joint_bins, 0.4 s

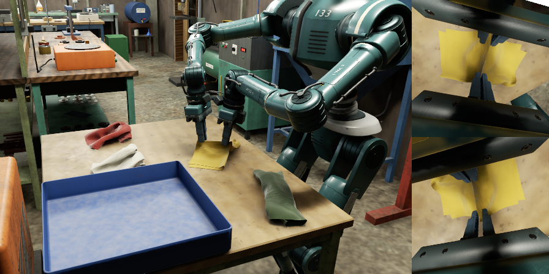R joints 78 33 -102 97 85 -72 -70, 421 -104 55, -11 9 -99, 70 71 -1, 10. L joints 59 12 -86 102 54 -88 43, 363 -48 56, 11 -10 -99, -71 -70 0, 2. Torso joints 434. Base. Camera 873 958 518, -37 -85 -37, -92 40 2

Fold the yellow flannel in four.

133 132 132 133 134 122 128 13 133 127 133 132 134 120 129 12 128 128 128 128
